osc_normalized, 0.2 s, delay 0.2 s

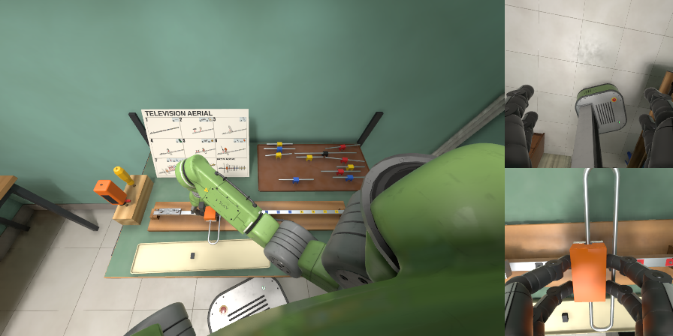R 427 -13 78, 1 0 -100, -42 -91 0, 34, tips 18 -25 146, 18 25 146, -18 26 146, -18 -25 146. L 19 541 134, 0 0 -100, 96 -28 0, 126, tips 18 74 147, 18 -74 147, -18 -74 147, -18 74 147. Base. Head -25 55. Camera 96 -29 764, 52 -24 -82, -42 -91 0

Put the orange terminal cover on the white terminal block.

[0.000, 0.000, 0.000, 0.000, 0.000, 0.000, 0.34, 0.000, -0.011, 0.000, 0.000, 0.011, 0.001, 0.000, 0.011, 0.001, 0.000, -0.011, 0.000, 0.000, 0.000, 0.000, 0.000, 0.000, 0.000, -1.00, 0.000, 0.000, 0.000, 0.000, 0.000, 0.000, 0.000, 0.000, 0.000, 0.000, 0.000, 0.000, 0.000, 0.000, 0.000, 0.000, 0.000]
